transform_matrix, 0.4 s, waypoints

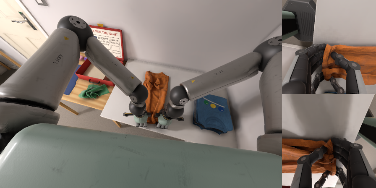R 307 -93 19, 5 10 -99, -100 -2 -5, 13, tips 0 -13 143, 23 16 145, 0 17 146, -23 16 146. L 303 19 19, 6 -11 -99, 100 4 5, 10, tips 0 13 143, 23 -15 144, 0 -14 146, -23 -15 146. Base. Camera 120 8 651, 50 6 -86, 12 -99 0
right matrix: 0.029 -0.998 0.048 0.307 -0.995 -0.025 0.096 -0.093 -0.095 -0.050 -0.994 0.019; gripper: 0.013; thumb: 0.000 -0.013 0.143; index: 0.023 0.016 0.145; middle: 0.000 0.017 0.146; ring: -0.023 0.016 0.146
left matrix: -0.029 0.998 0.057 0.303 0.993 0.036 -0.109 0.019 -0.110 0.053 -0.992 0.019; gripper: 0.010; thumb: 0.000 0.013 0.143; index: 0.023 -0.015 0.144; middle: 0.000 -0.014 0.146; ring: -0.023 -0.015 0.146
base: 0.000 0.000 0.000

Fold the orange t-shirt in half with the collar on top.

right matrix: 0.026 -0.998 0.051 0.308 -0.996 -0.021 0.091 -0.094 -0.089 -0.053 -0.995 0.018; gripper: 0.004; thumb: 0.000 -0.007 0.141; index: 0.023 0.013 0.145; middle: 0.000 0.012 0.145; ring: -0.023 0.012 0.145
left matrix: -0.027 0.998 0.063 0.303 0.993 0.035 -0.116 0.018 -0.118 0.059 -0.991 0.016; gripper: 0.005; thumb: 0.000 0.009 0.142; index: 0.023 -0.016 0.146; middle: 0.000 -0.011 0.145; ring: -0.023 -0.012 0.145
base: 0.000 0.001 0.000
